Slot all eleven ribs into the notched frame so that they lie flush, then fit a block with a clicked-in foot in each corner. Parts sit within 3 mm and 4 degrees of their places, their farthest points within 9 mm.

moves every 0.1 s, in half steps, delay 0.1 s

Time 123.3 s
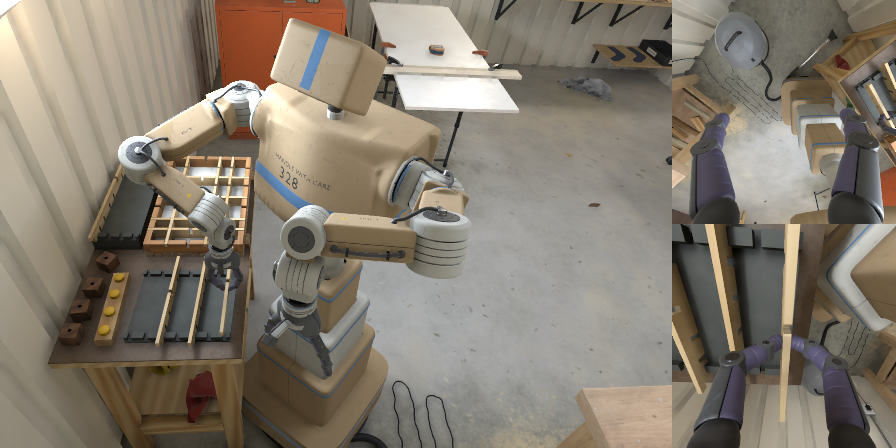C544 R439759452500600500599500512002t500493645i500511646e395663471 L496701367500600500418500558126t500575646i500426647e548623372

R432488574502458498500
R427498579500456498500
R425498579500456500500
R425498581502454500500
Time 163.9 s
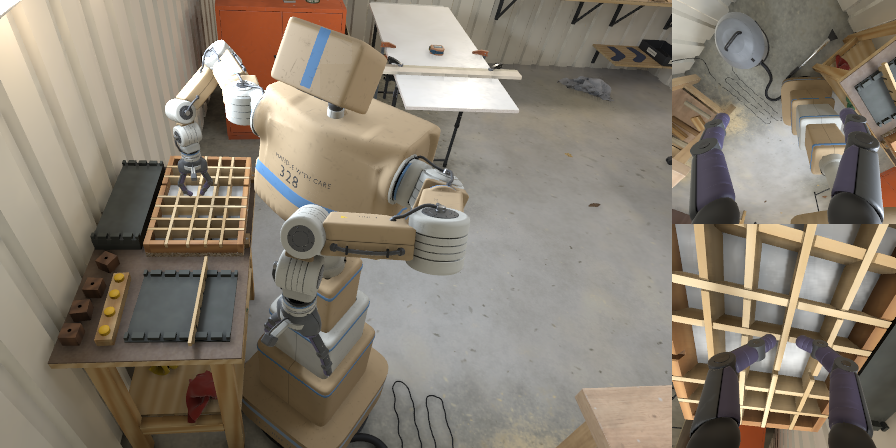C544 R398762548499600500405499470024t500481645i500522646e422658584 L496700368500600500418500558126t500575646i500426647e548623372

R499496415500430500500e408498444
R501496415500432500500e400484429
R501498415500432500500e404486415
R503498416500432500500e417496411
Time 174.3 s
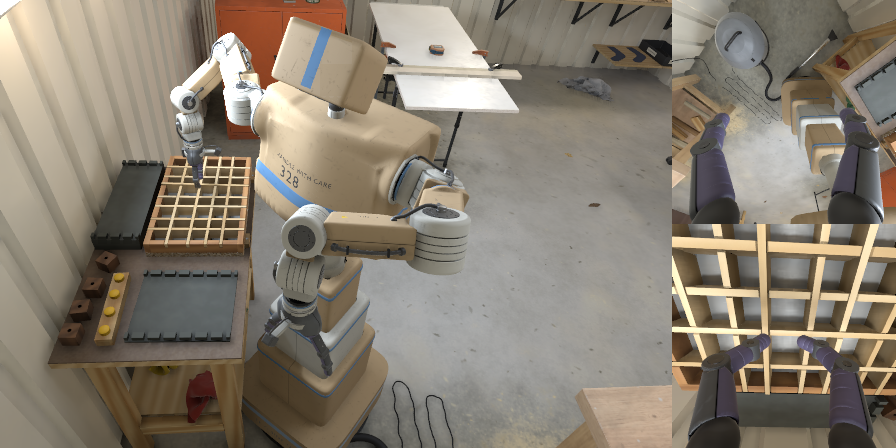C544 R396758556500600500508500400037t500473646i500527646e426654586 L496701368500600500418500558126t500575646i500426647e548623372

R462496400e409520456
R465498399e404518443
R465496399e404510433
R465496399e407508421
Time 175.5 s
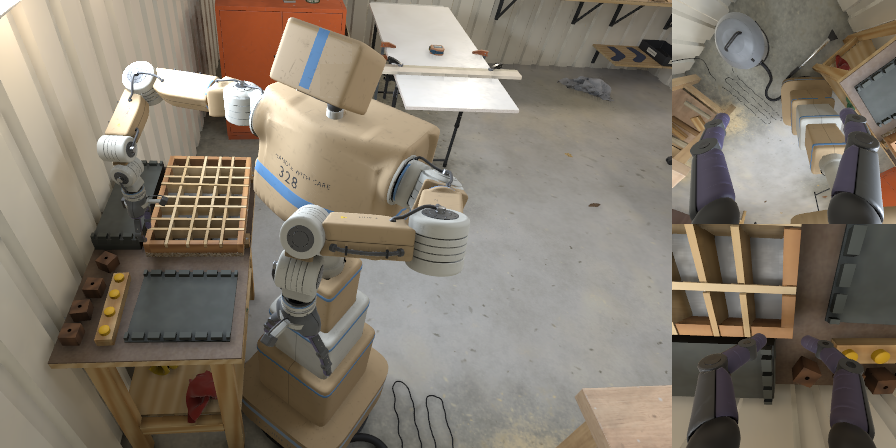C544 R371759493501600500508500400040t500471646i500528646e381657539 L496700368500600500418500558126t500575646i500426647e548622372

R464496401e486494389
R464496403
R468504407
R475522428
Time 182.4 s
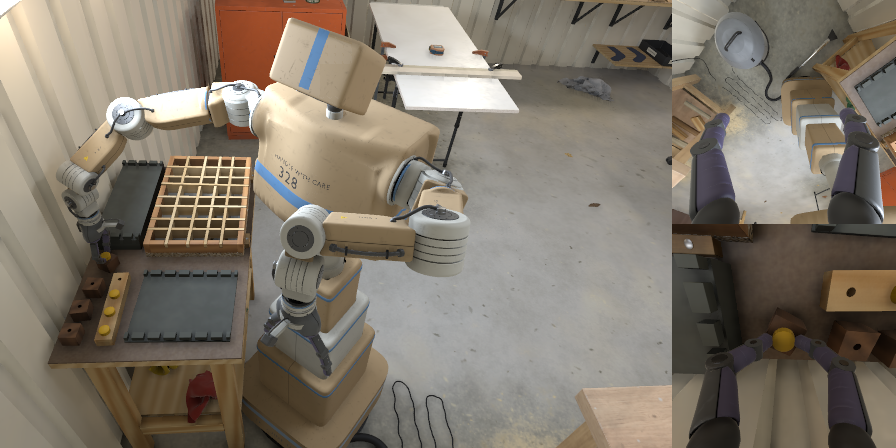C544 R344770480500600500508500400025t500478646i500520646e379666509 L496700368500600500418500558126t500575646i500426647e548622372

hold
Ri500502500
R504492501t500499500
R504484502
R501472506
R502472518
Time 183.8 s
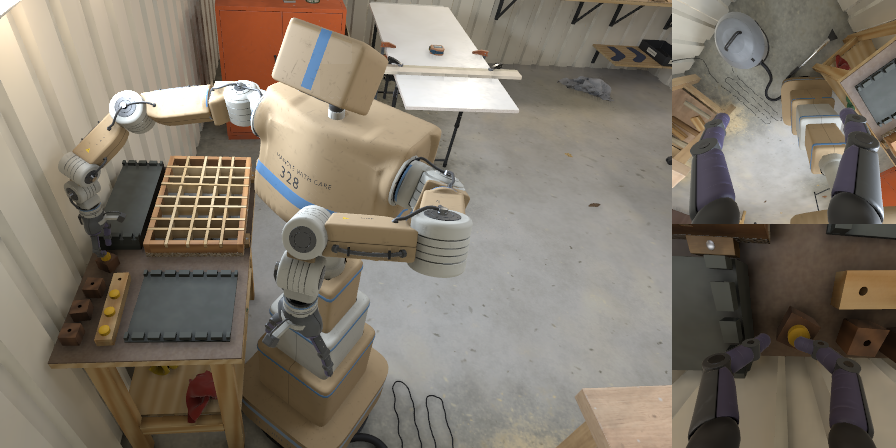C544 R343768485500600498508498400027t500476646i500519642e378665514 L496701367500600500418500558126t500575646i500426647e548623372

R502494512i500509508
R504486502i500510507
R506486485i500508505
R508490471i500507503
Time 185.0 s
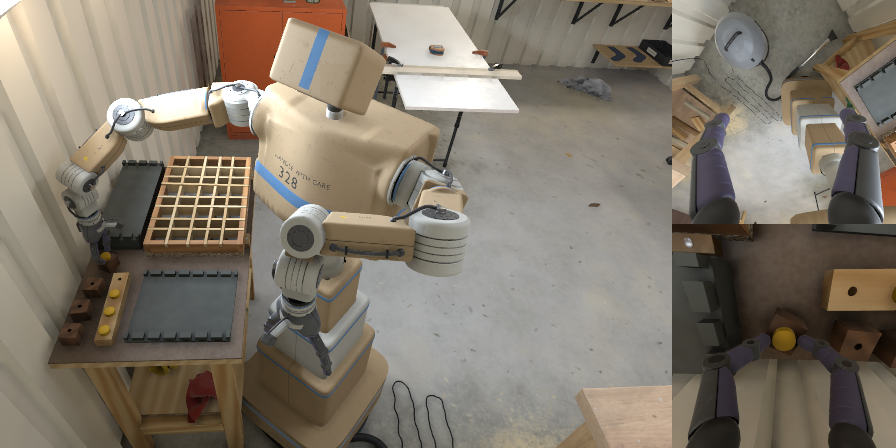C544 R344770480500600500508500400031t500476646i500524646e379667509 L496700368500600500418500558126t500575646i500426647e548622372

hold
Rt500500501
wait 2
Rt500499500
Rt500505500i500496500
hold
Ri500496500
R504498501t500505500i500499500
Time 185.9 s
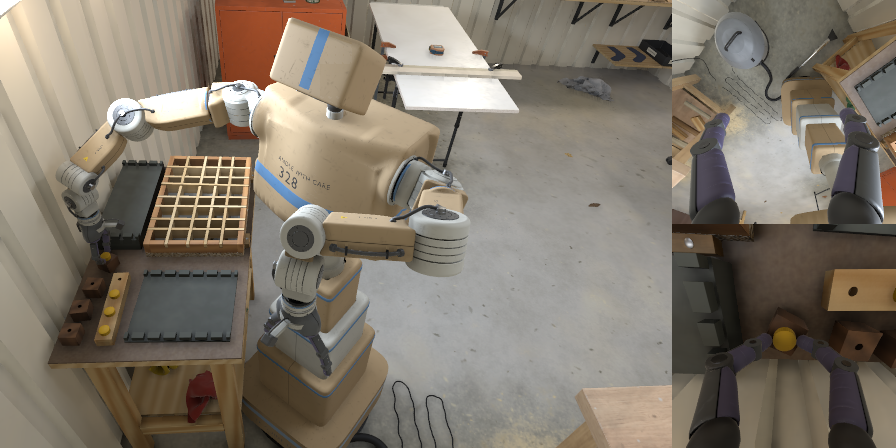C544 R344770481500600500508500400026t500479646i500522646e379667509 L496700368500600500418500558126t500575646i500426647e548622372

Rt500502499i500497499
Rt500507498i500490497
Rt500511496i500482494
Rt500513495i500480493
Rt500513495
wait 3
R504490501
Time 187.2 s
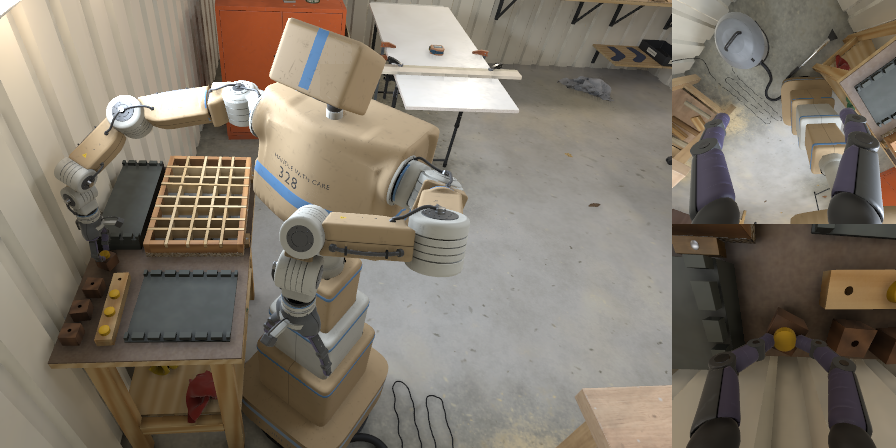C544 R344767481500600500508500400021t500482646i500520646e379665511 L496700368500600500418500558126t500575646i500426647e548622372

R505422509500498500500e493452519
R509434527500496500500
R516454561500494500500
R523476590502490498500
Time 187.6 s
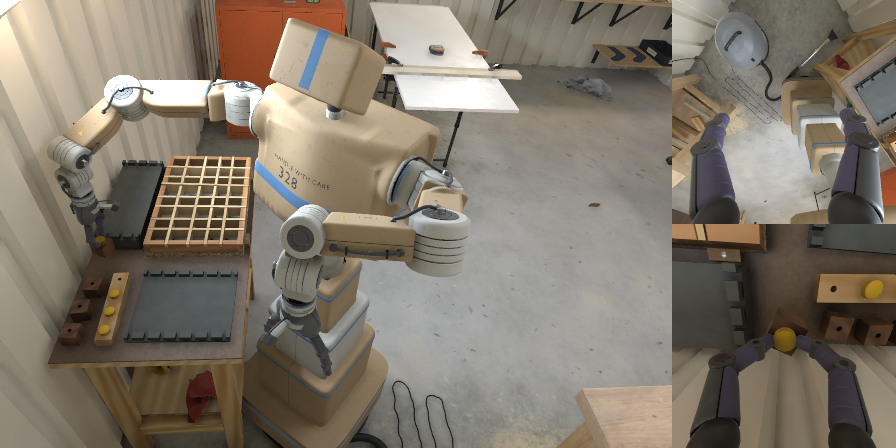C544 R344752483500600499510500400021t500482646i500520646e378655519 L496700368500600500418500558126t500575646i500426647e548623372

R527490604502488498500
R527496606500488500500
R527496604500488500500
R525496602500490500500
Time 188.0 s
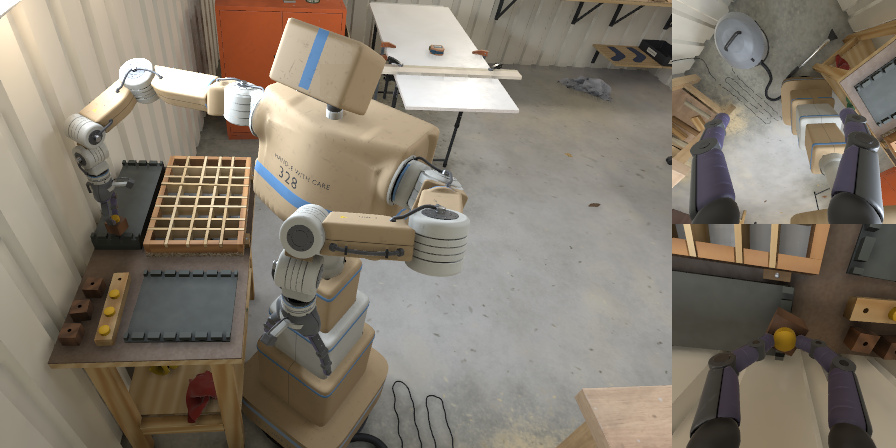C544 R349750504500600500517500402021t500482646i500520646e381654540 L496700368500600500418500558126t500575646i500426647e548623372

R527496606500490500500
R527496606500488498500
R527498606500488498500
R527498604502488500500
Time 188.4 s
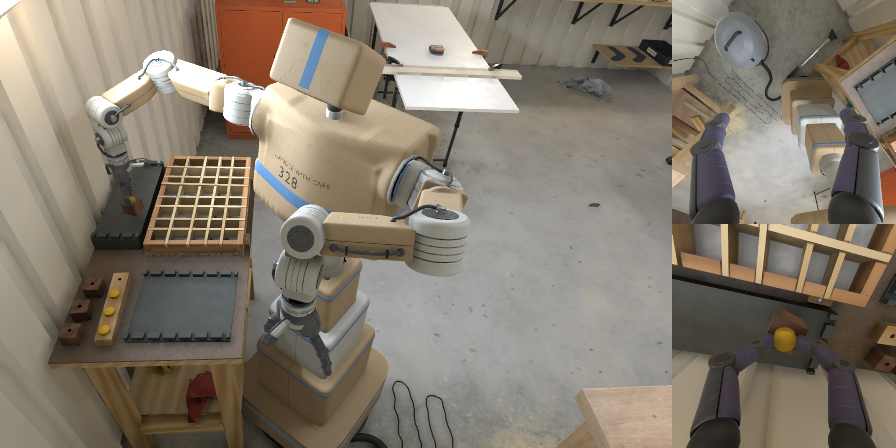C544 R355750529500600499527499404021t500482646i500520646e394658563 L496700368500600500418500558126t500575646i500426647e548623372

R525496604502488500500e546496552
R525496606502488500500
R525496604500488500500e541484542
R525496604500488500500e540480533
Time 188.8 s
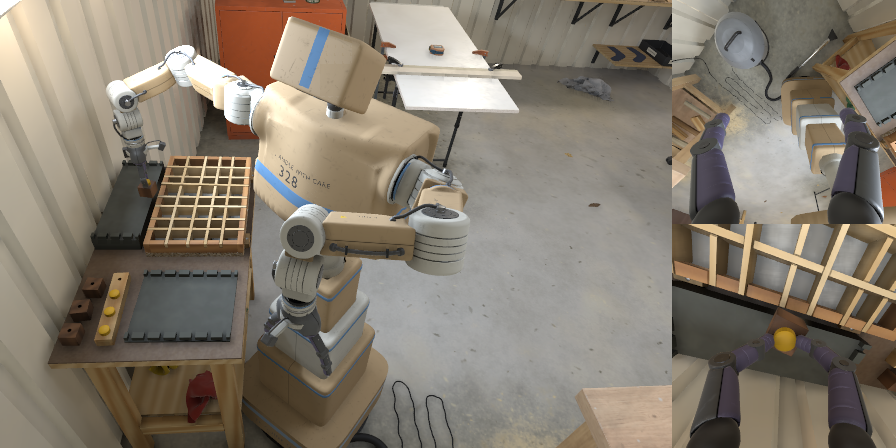C544 R359750549501600500534500406021t500482646i500520646e402657571 L496700368500600500418500558126t500575646i500426647e548622372

R525496604502490502500
R527496606502490502500
R527496604502488500500
R525496602500488500500
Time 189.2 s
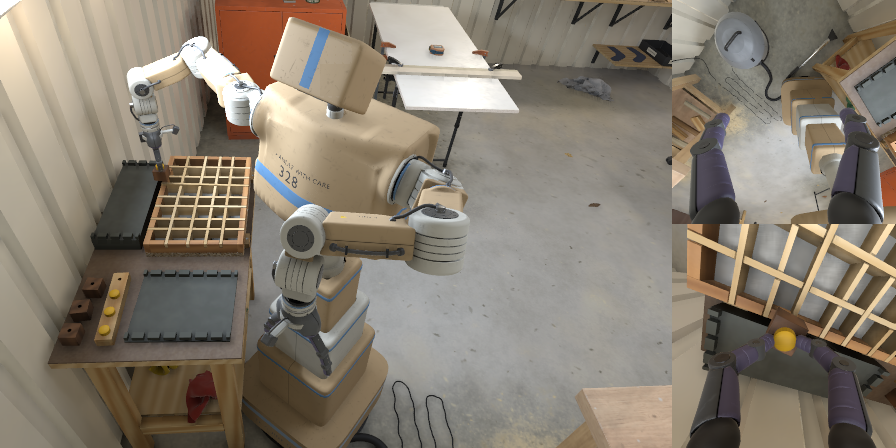C544 R365750574500600500543500410021t500482646i500520646e413653579 L496700368500600500418500558126t500575646i500426647e548623372

R525498602500488500500
R522500594502490502500
R519506575502492502500
R512514548500494500500
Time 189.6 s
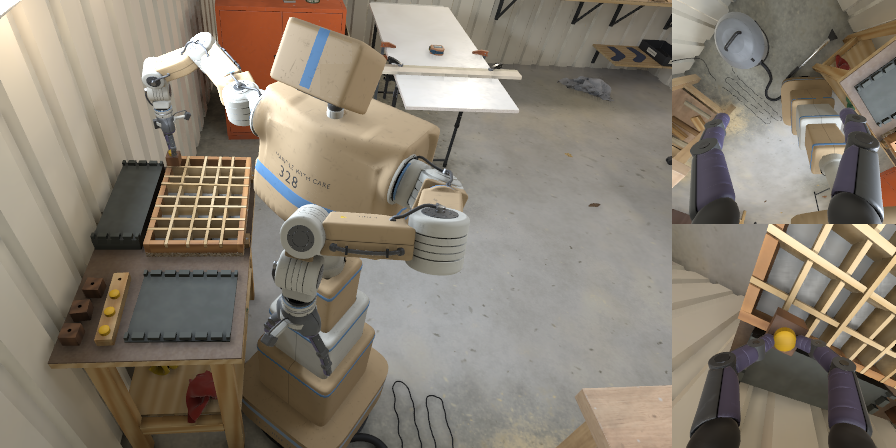C544 R369750593500600500549500413021t500482646i500520646e415651581 L496700368500600500418500558126t500575646i500426647e548623372

R507518521
R503514504502500500500
hold
hold
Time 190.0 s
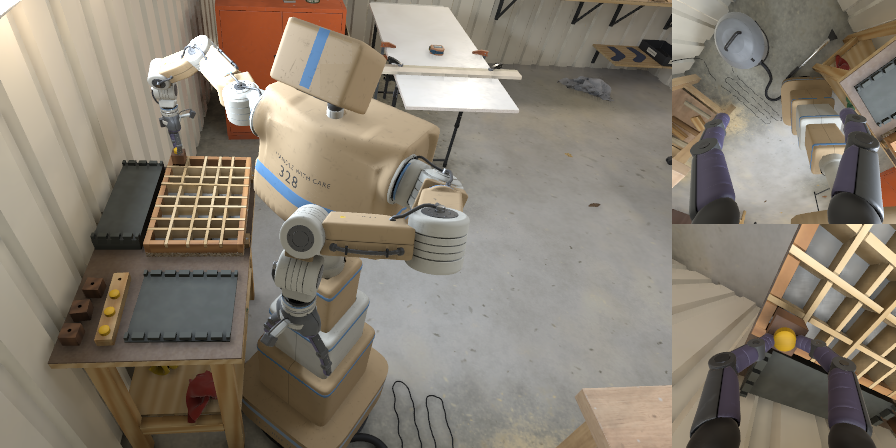C544 R371754599500600500552500414021t500482646i500520646e413654580 L496700368500600500418500558126t500575646i500426647e548623372

hold
R504498501
hold
hold
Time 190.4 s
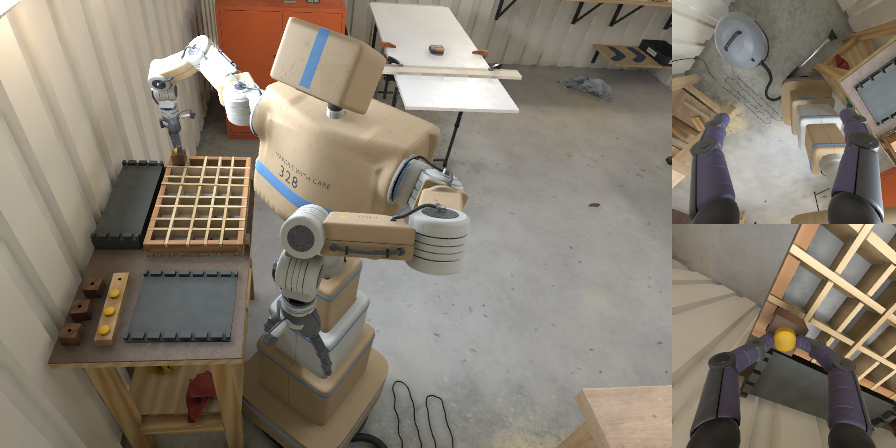C544 R371754599500600500552500414021t500482646i500520646e413654580 L496700368500600500418500558126t500575646i500426647e548623372

hold
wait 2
R502498500498502502500
R502502500496502503500
R502506500e502516500
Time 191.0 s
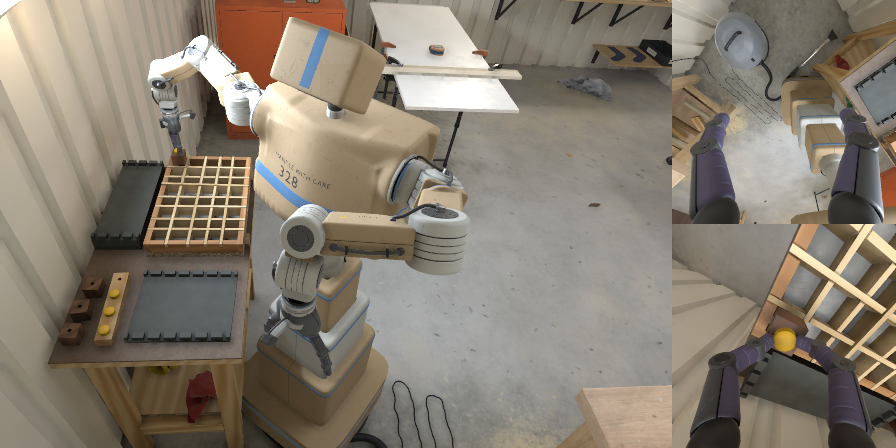C544 R371754599500600500551500414021t500482646i500520646e414654580 L496700368500600500418500558126t500575646i500426647e548623372

R502510500
R504516501
R502522498
R502526498
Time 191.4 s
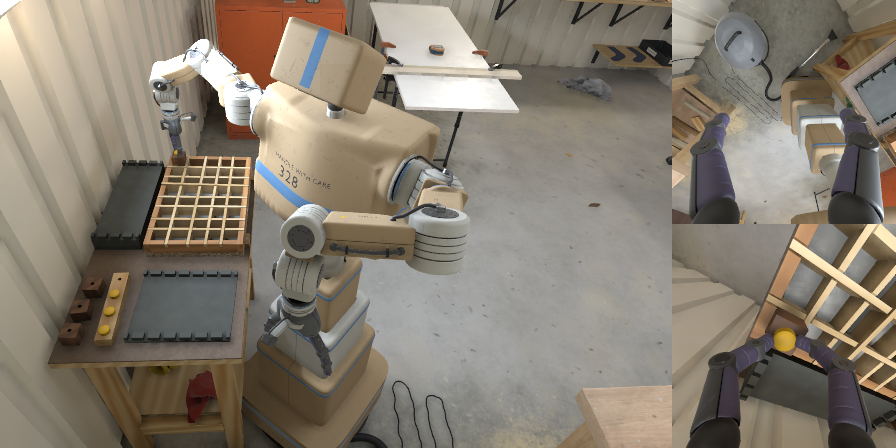C544 R371757599499600499551499414021t500482646i500519646e414657580 L496700368500600500418500558126t500575646i500426647e548623372

R502526500
R504524501
R504518499
R502510498
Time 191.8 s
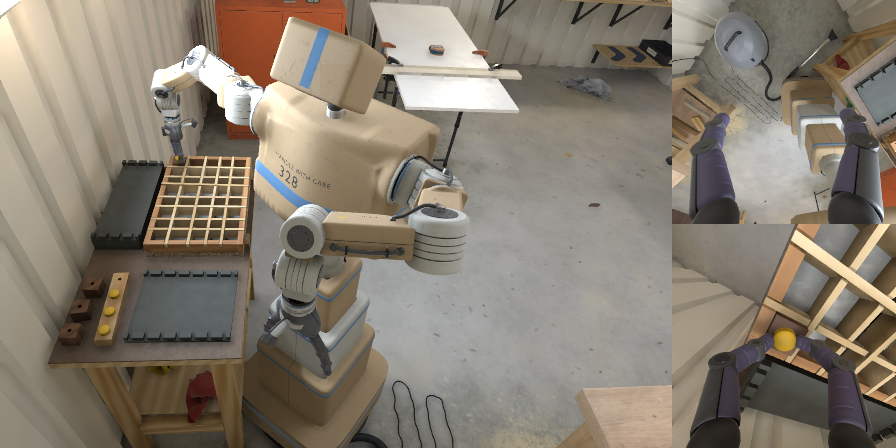C544 R370764599499600498551499414021t500482646i500519646e412661578 L496700368500600500418500558126t500575646i500426647e548623372

R502506500
hold
hold
hold
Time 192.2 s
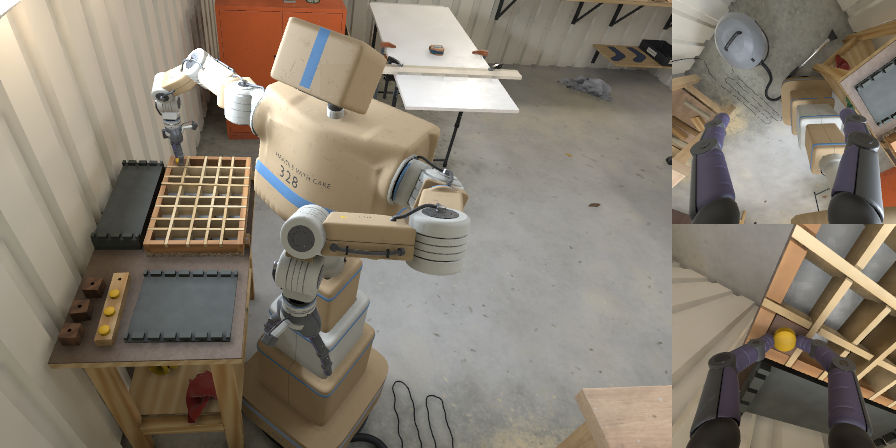C544 R370766599499600499551499414021t500482646i500519646e411663578 L496700368500600500418500558126t500575646i500426647e548623372

R504498501t500510497i500486495
R504496501t500503499i500495499
R504494501t500499500i500501500
R504492501t500497500i500503500
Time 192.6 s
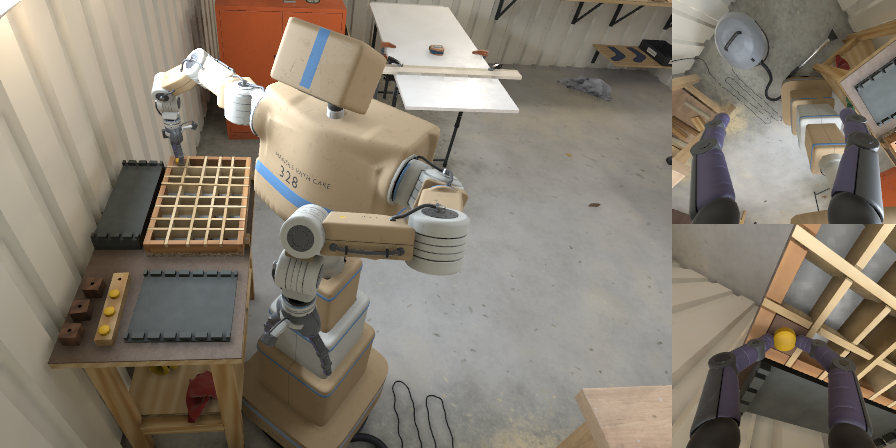C544 R370765599499600499551499414023t500480646i500521646e411663578 L496700368500600500418500558126t500575646i500426647e548623372

R504482501t500495500i500505500
R506468497t500486500i500513500
R515446490t500488500i500511500
R527428477i500507500
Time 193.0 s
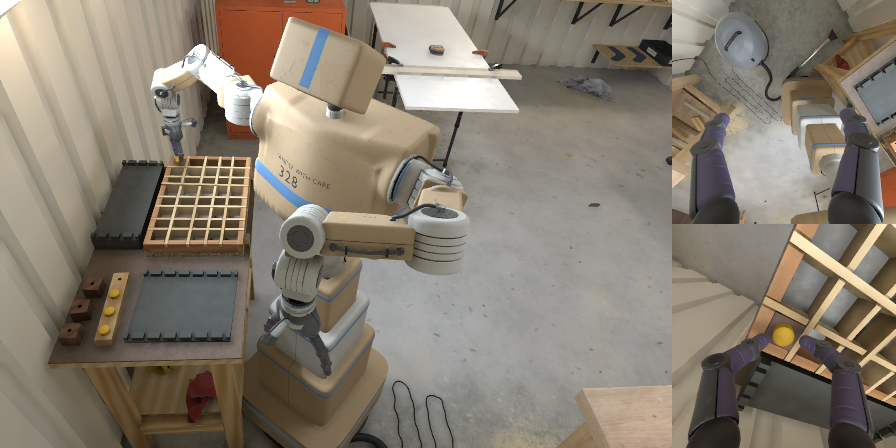C544 R371759598499600499551500414045t500469646i500531647e414657580 L496700368500600500418500558126t500575646i500426647e548623372

R548434456t500498500
R566448438
R574454429500500498500e573474526
R576456427
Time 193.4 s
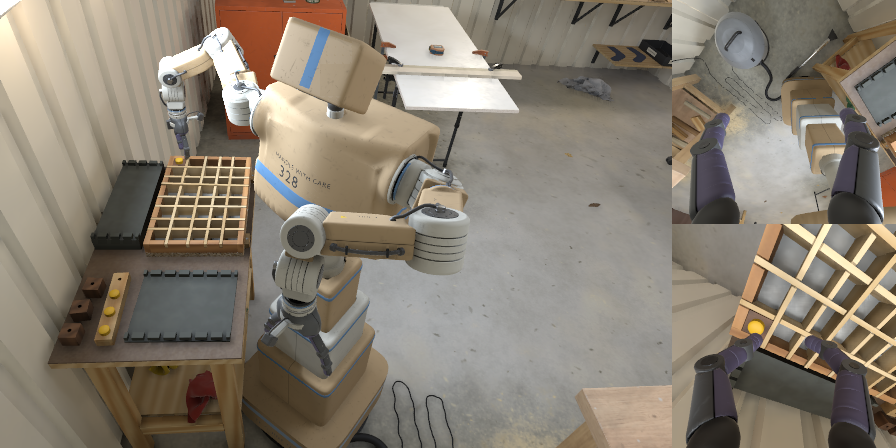C544 R381748588499600500551500414049t500467646i500533647e426649586 L496700368500600500418500558126t500575646i500426647e548623372

R576460427
R576460427
R567464436498500498500
R557470447e521466497
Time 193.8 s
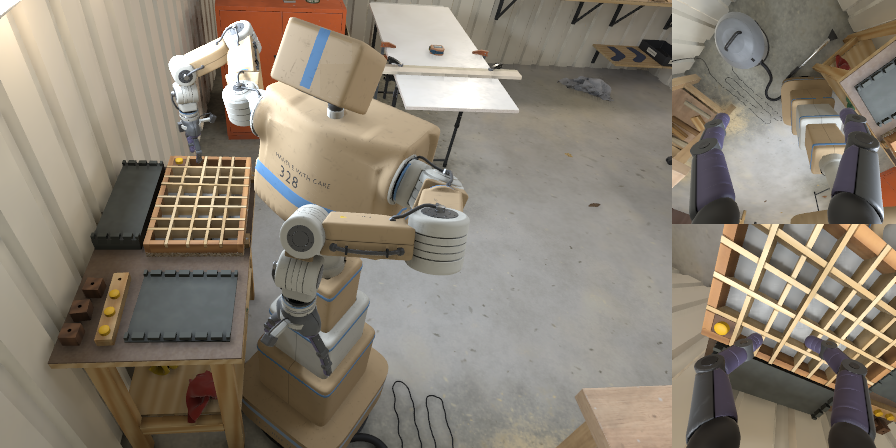C544 R396740573499600500551501414049t500467646i500533647e440644589 L496700368500600500418500558126t500575646i500426647e548623372

R539480463e509470495
R527488477
R513494490
hold
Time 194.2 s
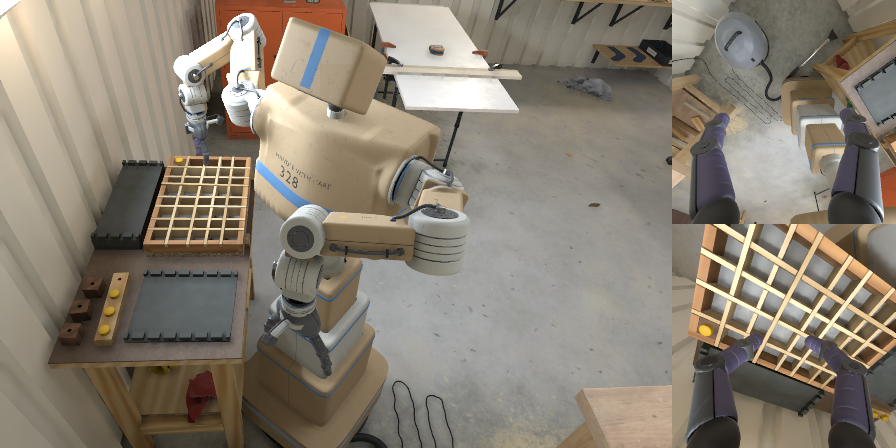C544 R403736566500600500551500414049t500467646i500533647e444638588 L496700368500600500418500558126t500575646i500426647e548623372

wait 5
R502498500
hold
hold
hold
B500500499
B500500495
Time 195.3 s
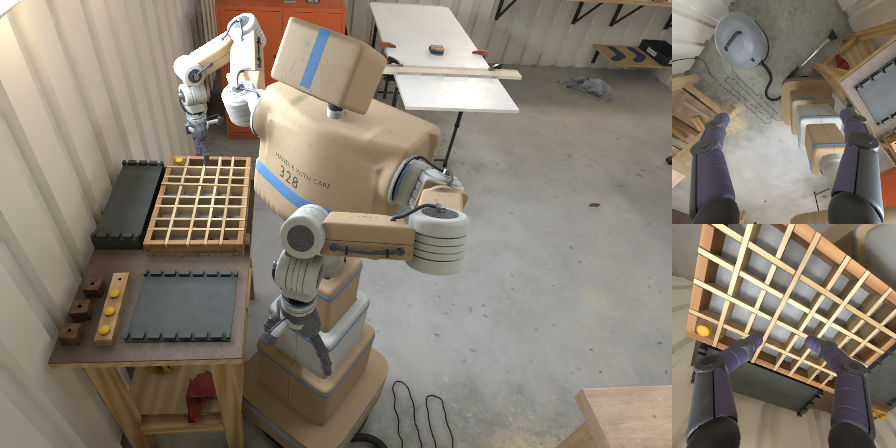C544 R403736566500600500551500414049t500467646i500533647e444638588 L496700368500600500418500558126t500575646i500426647e548623372

R504498501 B500500490
B500500484
B500501478
B500501473
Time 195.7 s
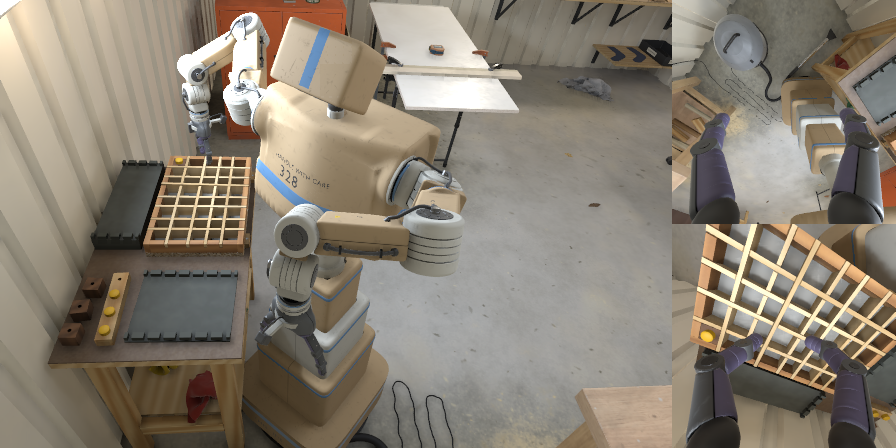C544 R406737569500600500548500412049t500467646i500533647e447638590 L493700368500600500420500560126t500575646i500426647e545623371

B500501468
B500501462
B500501457
B500501451
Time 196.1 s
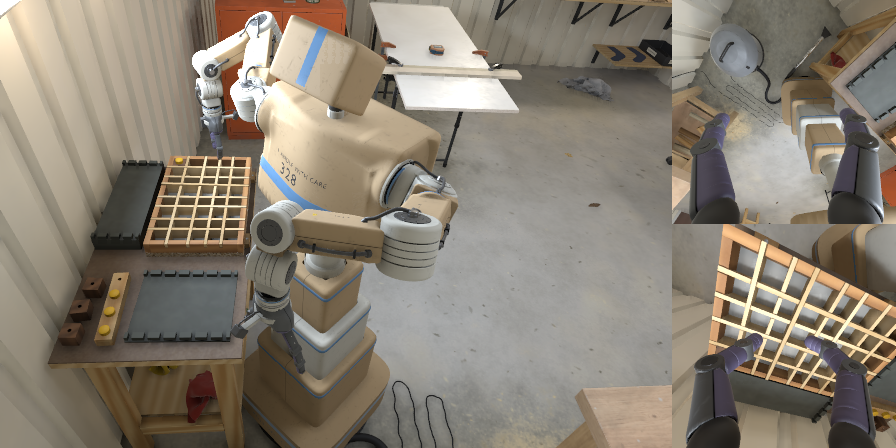C544 R415736578500600500540500408049t500467646i500533647e458638595 L483700370500600500426500567126t500575646i500426647e535623368

B500501447
B500501444
B500501440
B500501435
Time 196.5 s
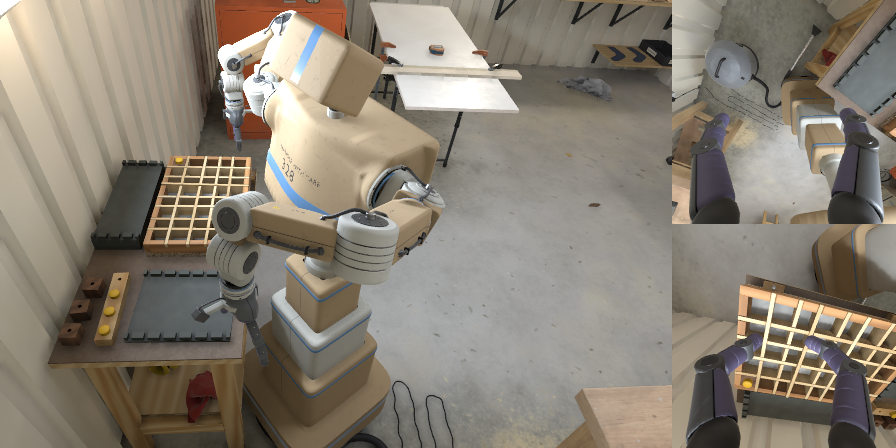C544 R434737593500600500523500403049t500467646i500533647e482638603 L464700377500600500439500579126t500575646i500426647e512623365

B501501431
B501502427
B500502426
B500502423
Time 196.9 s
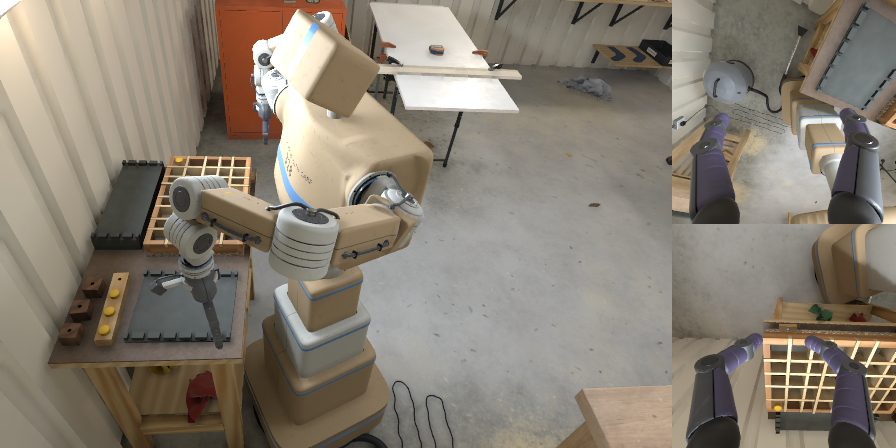C544 R459737606500600500502500400049t500467646i500533647e509638606 L443700388501600500457500590126t500575646i500426647e488623367

B500501420
B500501419
B500502417
B500502415
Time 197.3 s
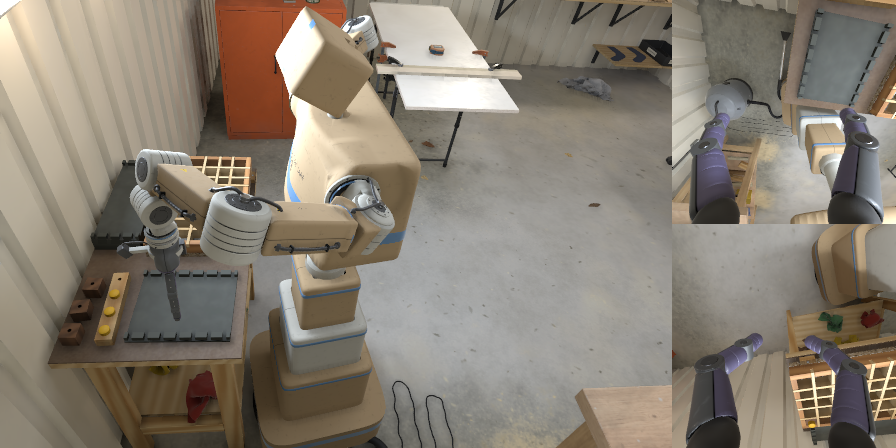C544 R488737614500600500481500402049t500467646i500533647e533638604 L426700404500600500477500597126t500575646i500426647e468623373

R502496496 B500502413
B500502414
B500502413
B501502414
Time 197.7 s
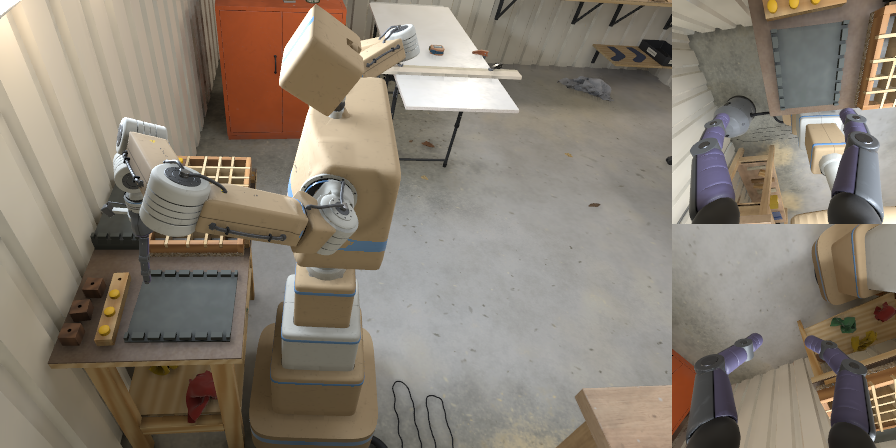C544 R523736615500600500457500410049t500467646i500533647e564638593 L410700428500600500503500600126t500575646i500426647e442623387

B501502413
B500501414
B500501416
B500502418
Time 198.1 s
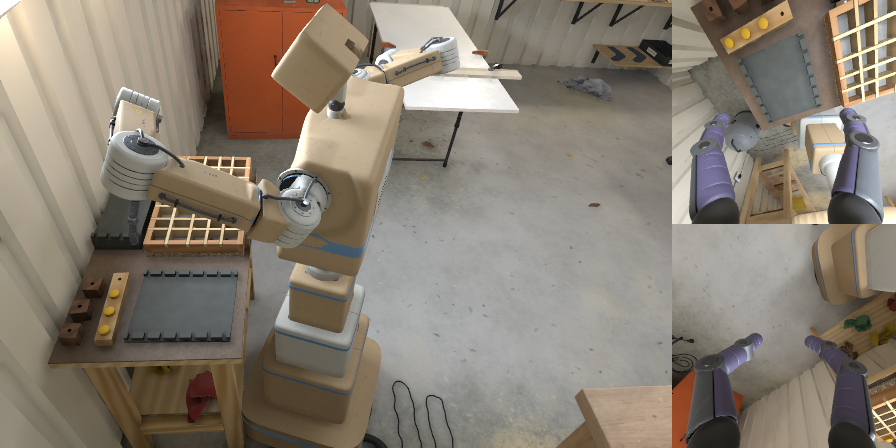C544 R557736606500600500435500424049t500467646i500533647e592638575 L400701455500600500528500596126t500575646i500426647e421623407

B500502419
B500502422
B500502423
B500502426
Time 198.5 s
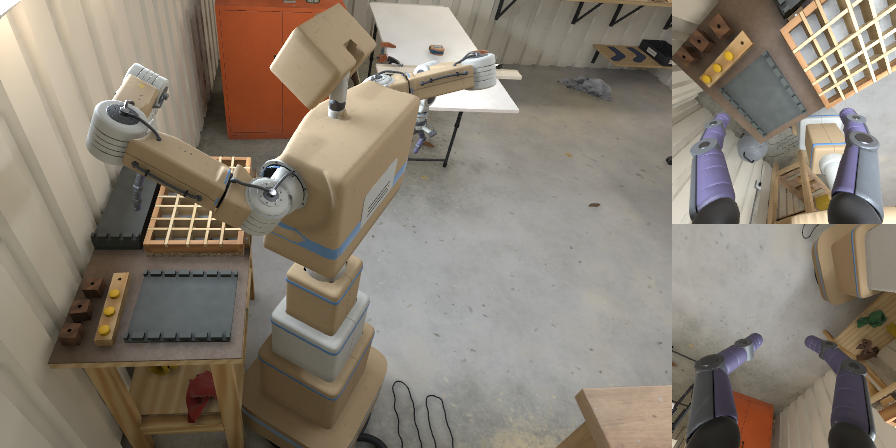C544 R590736589499600500417500444049t500467646i500533647e617638547 L398700485500600500553500585126t500575646i500426647e404623436

B500501429
B501501434
B501501438
B500501442
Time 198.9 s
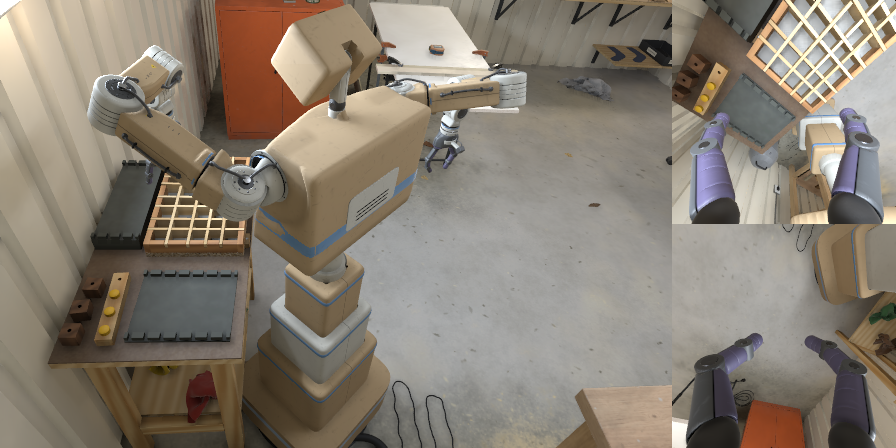C544 R609737572499600500408500460049t500467646i500533647e626638529 L401700505500600499568500574126t500575646i500426647e399623453

B500501446
B500501450
B500501456
B500501461
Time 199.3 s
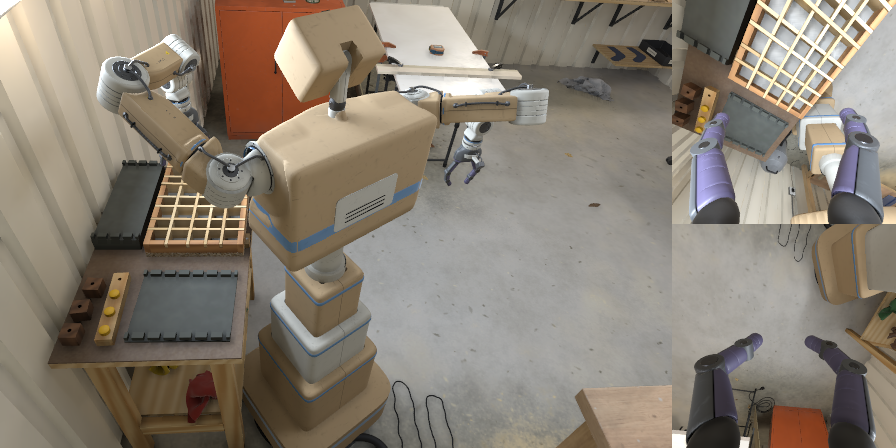C544 R623736554500600500403500476049t500467646i500533647e633638509 L407700523500600500579500562126t500575646i500426647e396623472

B500501466
B500501470
B500501476
B500500482
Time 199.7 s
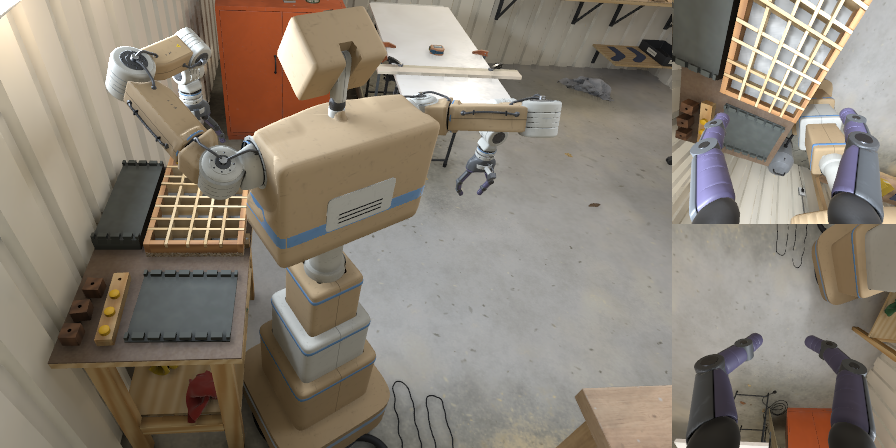C544 R630736542500600500401500486049t500467646i500533647e635638496 L412700533500600500585500553126t500575646i500426647e396623483

B500500488
B500500493
hold
hold
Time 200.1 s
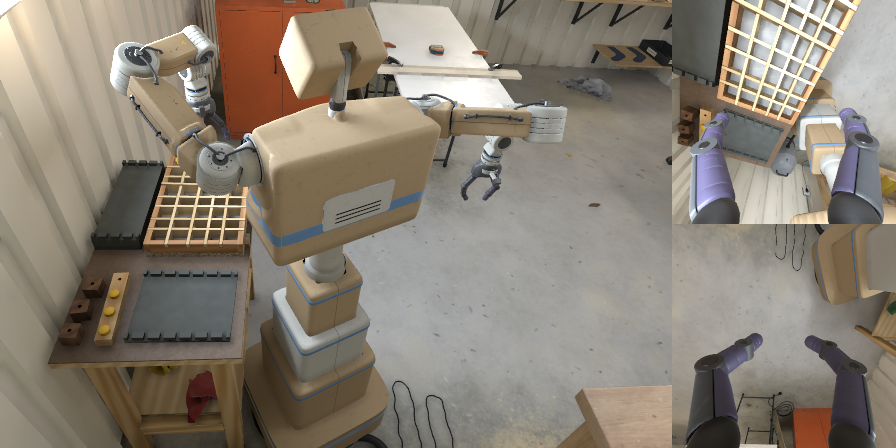C544 R633737537500600500400500491049t500467646i500533647e636638491 L415700537500600500587500549126t500575646i500426647e396623488

hold
L496504487500492500500t500489500i500511500
L491514477500482500500t500488500i500512500e486502484
L483530458500468500500t500489500i500511500e476502469
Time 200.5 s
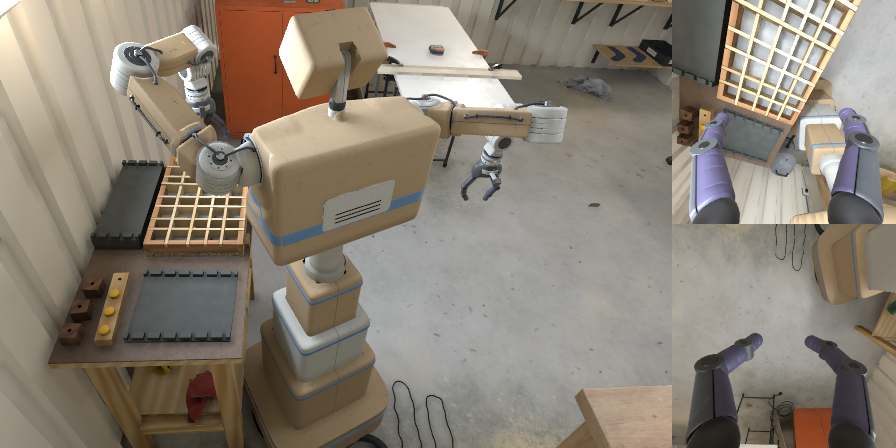C544 R633736537500600500400500491049t500467646i500533647e636638491 L414701536500600500586500551126t500572646i500429647e396623488

L475544440500452500500t500493499i500510499e467504455
L471556428500440500500t500494500i500511500e461510446
L470560423500436500500t500494500i500511500e459520444
L468562419500434500500t500494500i500512500
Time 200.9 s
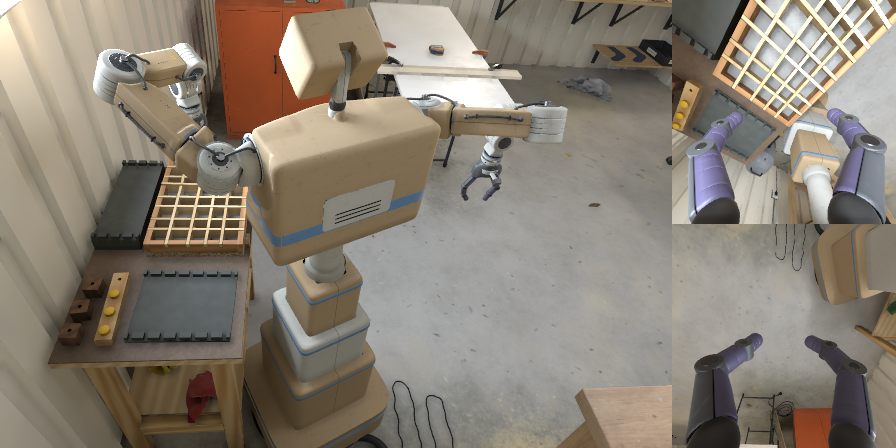C544 R633736537500600500400500491049t500467646i500533647e636638491 L410710525500600500565501576098t500559646i500444647e389624479

L468562419500434500500t500493500i500512500
L468562419500432500500t500493500i500512500
L468562419500432500500t500492500i500512500
L468560421500434500500t500492500i500512500
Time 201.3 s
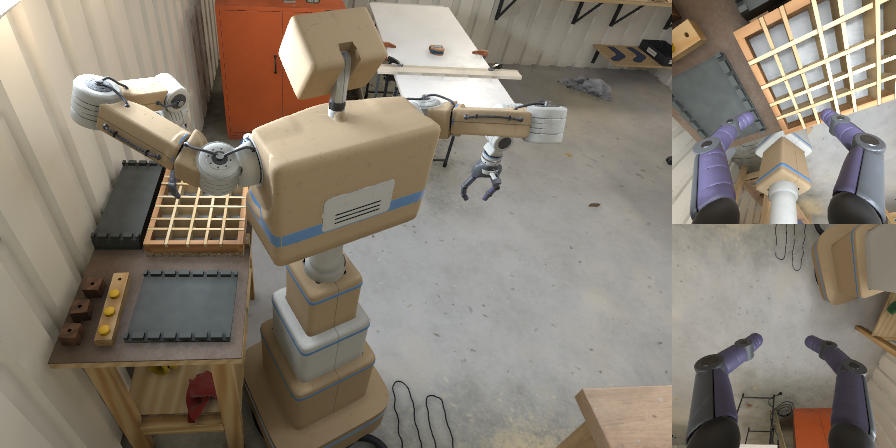C544 R633736537500600500400500491049t500467646i500533647e636638491 L403724509500600500521500598076t500551646i500458647e380633466

L468558419500432500500t500492500i500511500
L468550419500432500500t500492500i500505500
L468544419500432500500t500489500i500504500
L468534419500434500500t500488500
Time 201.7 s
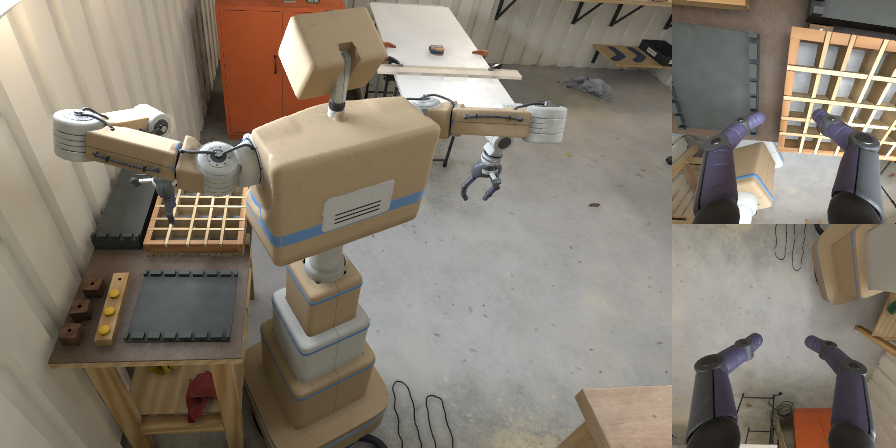C544 R633736537500600500400500491049t500467646i500533647e636638491 L396737492501600500471500596054t500541646i500470647e375644449

L470526419500434502500t500496499i500509498
L470522421500434502500t500486496i500524492
L470518423500434500500t500494499i500507498
L470516423500434500500t500499501i500492502
